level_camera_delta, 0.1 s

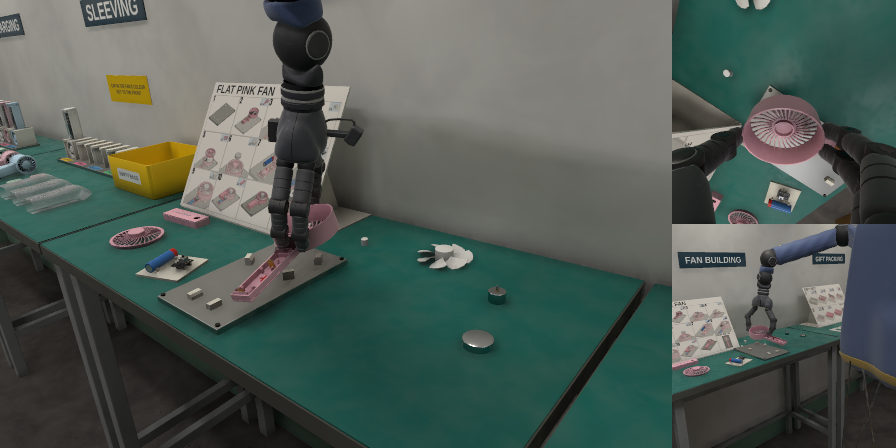R -72 278 748, -10 98 15, -21 12 -97, 97, tips 0 -62 177, 15 57 178, -15 57 178. Base. Camera 376, -3 36 93, 100 7 0

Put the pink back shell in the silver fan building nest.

R485503511499510517485t500510500i500491500m500492500 B500500500
